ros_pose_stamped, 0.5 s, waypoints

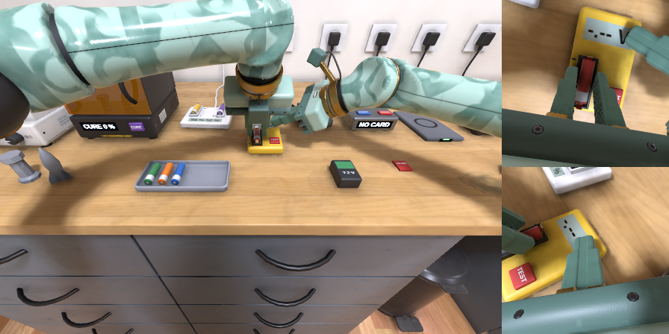R 761 -61 38, 43 73 -53, 90 -37 22, 0. L 706 -12 44, 44 0 -90, 0 -100 0, 19. Camera 320 0 258, 77 0 -64, 0 -100 0
right_pose: {position: {x: 0.7613, y: -0.0610, z: 0.0376}, orientation: {x: -0.695, y: -0.532, z: -0.447, w: 0.183}}
right_gripper: {position: 0.0000}
left_pose: {position: {x: 0.7064, y: -0.0121, z: 0.0442}, orientation: {x: 0.975, y: 0.000, z: 0.224, w: 0.001}}
left_gripper: {position: 0.0190}

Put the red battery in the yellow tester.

right_pose: {position: {x: 0.7612, y: -0.0609, z: 0.0342}, orientation: {x: -0.697, y: -0.533, z: -0.443, w: 0.184}}
left_pose: {position: {x: 0.7095, y: -0.0127, z: 0.0554}, orientation: {x: 0.974, y: -0.001, z: 0.228, w: -0.002}}
